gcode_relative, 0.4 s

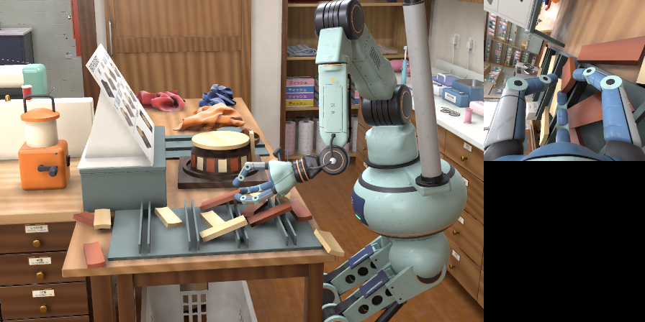R 400 280 67, 92 -14 -36, -35 7 -93, 31, tips 0 -20 143, 25 10 146, -22 8 145. Base. Camera 449 1831 633, -3 -95 -30, -100 3 0

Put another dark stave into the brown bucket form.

G91 G1 X8.5 Y-3.0 Z12.7 A0.9 B7.8 C0.1 S15.6
M100 (thumb) 0.0 1.4 0.0
